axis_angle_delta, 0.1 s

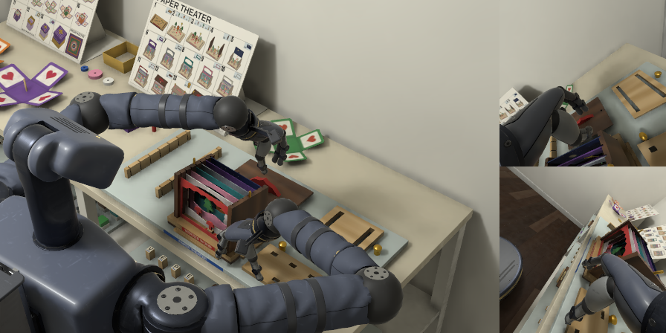R 450 -71 859, 0 0 -100, 12 99 0, 96, tips 15 -10 124, 24 104 125, 6 104 126, -10 40 66, -22 39 59. L 634 -31 1005, 4 -2 -100, -99 11 -4, 30, tips 14 -24 124, 23 -69 126, 7 -69 125, -10 -40 66, -21 -39 60. Base. Camera -488 -757 2066, 64 45 -62, 57 -82 -1

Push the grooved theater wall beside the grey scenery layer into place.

right position: 0.2 0.0 0.0; gripper: 9.6; thumb: 0.0 0.0 0.1; index: 0.0 0.0 0.0; middle: 0.0 0.0 0.0; ring: 0.0 0.0 0.0; little: 0.0 0.0 0.0
left position: 0.0 0.0 0.0; thumb: 0.0 0.0 0.0; index: 0.0 0.0 0.0; middle: 0.0 0.0 0.0; ring: 0.0 0.0 0.0; little: 0.0 0.0 0.0
base: 0.0 0.0 0.0
